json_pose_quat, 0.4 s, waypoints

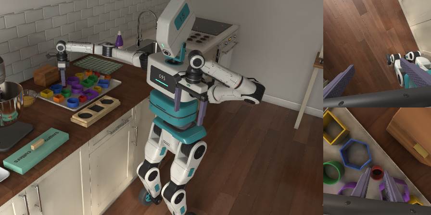R 366 -723 34, 0 0 -100, -51 -86 0, 35. L 320 361 311, 0 0 -100, 0 -100 0, 128. Base. Camera 1234 1130 1017, -61 -62 -50, -74 66 8
{"right": {"position": [0.366, -0.723, 0.034], "rotation": [0.001, 0.964, -0.265, 0.000], "gripper": 0.035}, "left": {"position": [0.320, 0.361, 0.311], "rotation": [0.000, -1.000, 0.000, 0.000], "gripper": 0.128}, "base": [0.000, 0.000, 0.000]}

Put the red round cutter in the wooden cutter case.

{"right": {"position": [0.366, -0.723, 0.074], "rotation": [0.001, 0.966, -0.259, 0.004], "gripper": 0.026}, "left": {"position": [0.319, 0.361, 0.311]}}
